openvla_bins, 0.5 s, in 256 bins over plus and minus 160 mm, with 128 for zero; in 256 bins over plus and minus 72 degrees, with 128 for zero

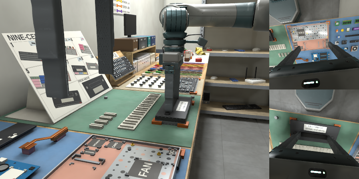R 126 39 772, 1 97 26, -31 25 -92, 119. L -67 -21 323, 1 97 26, -28 25 -93, 128. Base. Camera 277, -1 -97 -26

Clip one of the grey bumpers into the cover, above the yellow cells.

128 117 125 128 128 129 255 128 128 128 128 128 128 255 128 128 128
